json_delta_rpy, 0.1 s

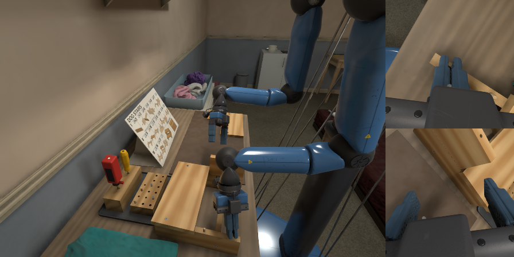R 351 -38 176, -5 64 -76, 48 69 55, 94. L 274 336 105, -15 48 -86, 94 34 3, 6. Base. Camera 325 693 681, 16 -84 -52, -98 -19 0

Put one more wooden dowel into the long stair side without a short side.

{"left": {"position": {"x": 0.1, "y": -0.2, "z": 2.8}, "rotation": {"roll": 0.1, "pitch": 0.0, "yaw": -0.2}, "grip": 0.21}}
